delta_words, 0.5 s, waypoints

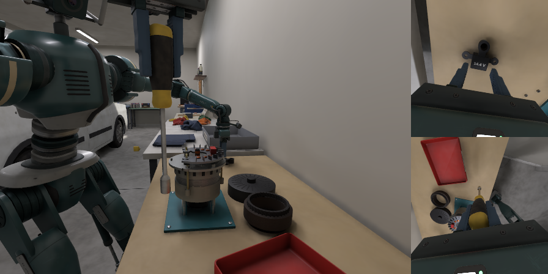R -60 -39 279, 0 100 2, -85 1 -52, 29. L 86 269 965, 0 100 0, 10 0 -99, 50. Base. Camera 327, 0 19 98, 100 0 0

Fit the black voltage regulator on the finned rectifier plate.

R right 0 close 29 L left 1 down 28
